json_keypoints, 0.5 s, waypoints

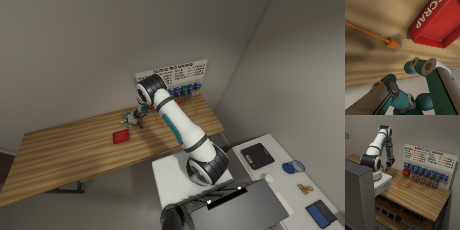R 624 353 80, 27 59 -76, 32 69 65, 35, tips 0 28 100, 17 -6 147, 16 19 107, -16 18 107, -17 -6 147. Camera 11 166 949, 53 -19 -83, -33 -95 0
{"arm": {"points": [590.7, 282.1, 170.9, 614.9, 334.5, 62.2, 632.3, 372.4, 98.2], "thumb": [0.0, 28.3, 99.6], "index": [16.9, -5.8, 146.7], "middle": [15.8, 19.2, 106.8], "ring": [-15.7, 17.5, 106.6], "little": [-16.8, -5.8, 146.6]}}

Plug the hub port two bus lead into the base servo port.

{"arm": {"points": [592.4, 291.5, 156.5, 614.2, 345.0, 47.7, 629.8, 383.6, 83.8], "index": [16.7, -6.4, 147.5], "middle": [15.8, 19.6, 106.8], "ring": [-15.4, 18.5, 106.7], "little": [-16.9, -5.7, 146.5]}}
